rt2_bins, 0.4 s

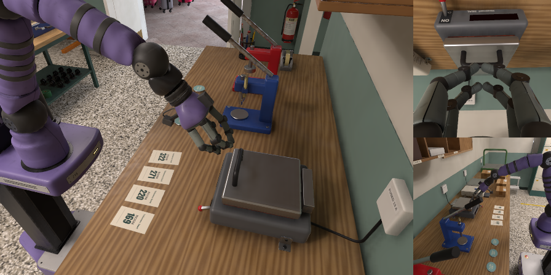R 679 -29 192, 64 0 -77, 0 100 0, 2, tips 18 -12 146, 18 7 145, -18 8 146, -18 -8 146. Camera 757 -496 616, -19 74 -65, 97 25 0

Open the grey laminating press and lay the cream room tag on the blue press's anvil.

0 135 128 120 128 128 128 244 128 126 130 128 134 130 128 134 130 128 122 130
